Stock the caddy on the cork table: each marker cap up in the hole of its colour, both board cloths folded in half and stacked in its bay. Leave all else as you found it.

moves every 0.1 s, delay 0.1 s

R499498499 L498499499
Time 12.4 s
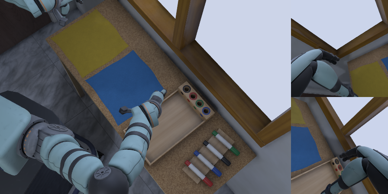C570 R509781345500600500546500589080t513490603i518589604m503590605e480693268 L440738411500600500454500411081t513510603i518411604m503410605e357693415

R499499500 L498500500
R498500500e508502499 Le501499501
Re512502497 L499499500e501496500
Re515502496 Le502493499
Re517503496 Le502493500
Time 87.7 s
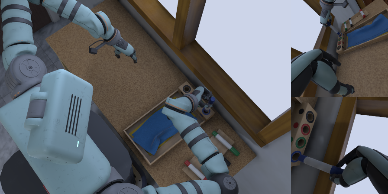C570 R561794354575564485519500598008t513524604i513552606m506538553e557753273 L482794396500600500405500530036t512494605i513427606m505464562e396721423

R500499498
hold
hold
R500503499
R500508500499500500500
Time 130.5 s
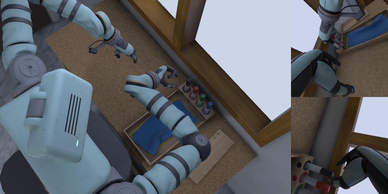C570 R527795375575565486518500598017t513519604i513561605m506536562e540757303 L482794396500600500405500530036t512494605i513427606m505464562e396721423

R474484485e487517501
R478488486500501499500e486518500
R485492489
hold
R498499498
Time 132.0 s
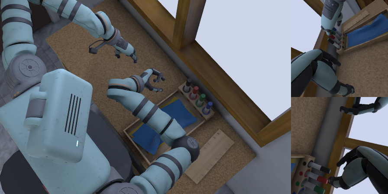C570 R515789369575564485519500598018t513518604i513561605m506536562e533767303 L482794396500600500405500530036t512494605i513427606m505464562e396721423

hold
hold
hold
hold
hold
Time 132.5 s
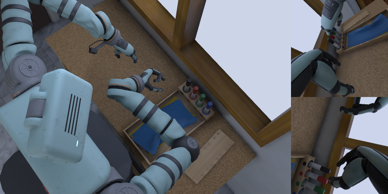C570 R515789369575564485519500598018t513518604i513561605m506536562e533767303 L482794396500600500405500530036t512494605i513427606m505464562e396721423

done
